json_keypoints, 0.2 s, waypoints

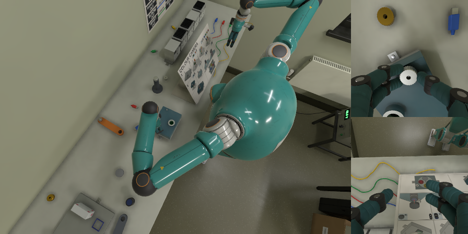R 300 -355 241, -1 0 -100, -25 97 1, 49, tips 0 -34 145, 12 33 147, -12 32 147. L 328 323 89, -1 -1 -100, 95 -30 -1, 19, tips 0 19 145, 12 -17 146, -12 -17 146. Base. Camera 58 498 969, 23 -31 -92, -77 -64 2
{"right": {"points": [301.2, -355.6, 361.0, 308.7, -388.6, 240.8, 291.4, -321.6, 241.3], "thumb": [0.0, -33.7, 145.2], "index": [11.5, 32.9, 146.8], "middle": [-11.5, 32.4, 146.6]}, "left": {"points": [329.0, 323.8, 209.0, 346.3, 317.3, 88.9, 309.5, 328.9, 89.1], "thumb": [0.0, 18.7, 144.5], "index": [11.5, -16.9, 145.9], "middle": [-11.5, -17.0, 145.6]}, "base": [0.0, 0.0, 0.000]}

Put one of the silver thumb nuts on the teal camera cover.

{"right": {"points": [301.3, -355.3, 360.9, 308.9, -388.5, 240.7, 291.4, -321.0, 241.1], "thumb": [0.0, -33.9, 145.3], "index": [11.5, 33.3, 146.1], "middle": [-11.5, 32.7, 146.7]}, "left": {"points": [329.5, 323.6, 208.1, 336.6, 314.1, 88.1, 320.4, 330.8, 88.1], "thumb": [0.0, 10.6, 142.5], "index": [11.5, -8.9, 143.9], "middle": [-11.5, -9.9, 143.7]}, "base": [-0.1, 0.0, 0.000]}
